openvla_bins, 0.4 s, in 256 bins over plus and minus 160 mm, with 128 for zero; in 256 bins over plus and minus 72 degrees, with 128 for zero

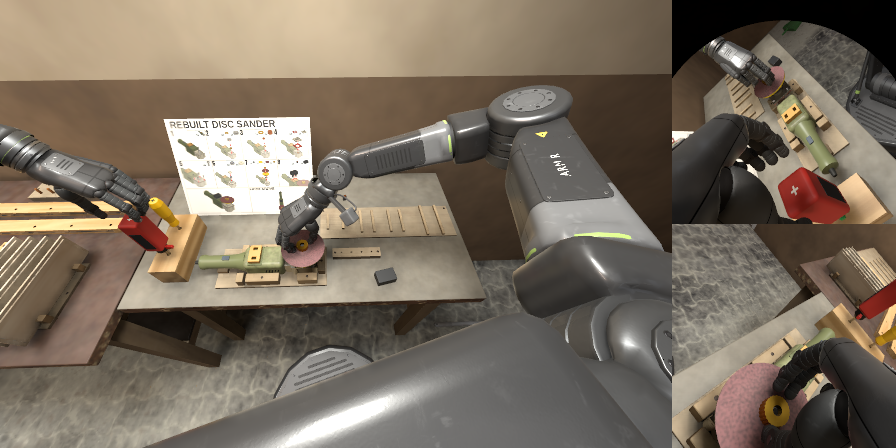R -88 49 596, 0 59 81, -92 31 -23, 32, tips 15 23 124, 23 70 125, 7 71 125, -10 40 66, -22 40 59. L -453 -20 493, 0 59 81, -100 -4 3, 62, tips 15 -8 124, 21 -85 125, 4 -86 125, -12 -86 122, -28 -88 109. Base. Head -17 53. Camera 640, 0 -59 -81

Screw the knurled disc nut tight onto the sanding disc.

128 129 128 128 84 68 85 128 128 128 128 128 128 128 128 128 128 128 128 128 128 128 128 128 128 128 128 128 166 128 128 128 128 128 128 128 128 128 128 128 128 128 128 128 128 128 128 128 128
